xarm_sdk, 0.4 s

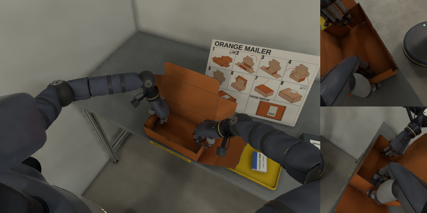R 523 -110 921, 1 0 -100, 4 100 0, 11, tips 15 34 125, 21 59 126, 4 60 125, -12 60 122, -27 62 110. L 540 130 890, -11 34 -93, -2 94 35, 5, tips 16 -36 124, 20 -54 122, 4 -58 124, -12 -58 120, -27 -56 109. Base. Camera 111 -223 1675, 51 37 -78, 51 -86 -7
right.set_servo_cartesian([522.7, -109.8, 921.1, 179.8, 0.3, 177.4])
right.set_gripper_position(98)
right.move_thumb(15.2, 33.7, 124.7)
right.move_index(21.2, 59.2, 125.6)
right.move_middle(3.8, 60.4, 125.5)
right.move_ring(-12.4, 60.1, 121.5)
right.move_little(-27.3, 61.9, 109.6)
left.set_servo_cartesian([540.4, 130.3, 889.5, 159.6, -5.3, -176.8])
left.set_gripper_position(47)
left.move_thumb(15.8, -36.0, 123.7)
left.move_index(19.9, -54.4, 122.5)
left.move_middle(4.0, -58.2, 124.1)
left.move_ring(-11.9, -58.1, 120.4)
left.move_little(-26.9, -55.8, 109.0)
base.move(0.0, 0.0, 0.0)

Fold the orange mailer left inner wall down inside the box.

right.set_servo_cartesian([525.7, -109.2, 915.6, 179.8, 0.3, 177.9])
right.set_gripper_position(0)
right.move_thumb(15.2, 42.0, 124.7)
right.move_index(21.2, 50.7, 125.8)
right.move_middle(3.8, 51.5, 125.6)
right.move_ring(-12.4, 52.5, 121.5)
right.move_little(-27.3, 54.3, 109.6)
left.set_servo_cartesian([540.9, 131.6, 879.6, 158.2, -5.4, -176.4])
left.set_gripper_position(4)
left.move_thumb(20.1, -70.6, 107.0)
left.move_index(19.8, -42.9, 118.2)
left.move_middle(4.4, -49.6, 120.5)
left.move_ring(-11.8, -54.9, 119.6)
left.move_little(-26.8, -55.2, 108.8)
